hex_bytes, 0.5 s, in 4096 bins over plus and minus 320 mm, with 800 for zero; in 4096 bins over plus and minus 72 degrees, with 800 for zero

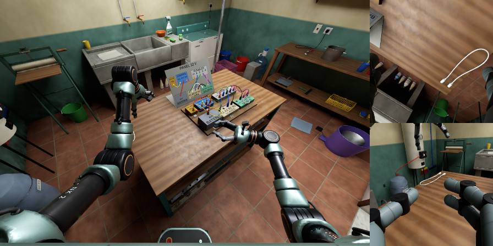R 156 516 424, -95 4 31, 31 0 95, 32, tips 0 -25 145, 12 24 147, -12 24 147. L -221 469 554, 0 92 39, -50 33 -80, 126, tips 0 75 145, 12 -73 146, -12 -74 147. Base. Head 0 48. Camera 746, 0 74 67, 100 0 0

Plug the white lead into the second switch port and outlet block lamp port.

7FF801800800800800BF18008008008008008008008008008007FF801800800800000800800800800800800800800800707AE2784800800
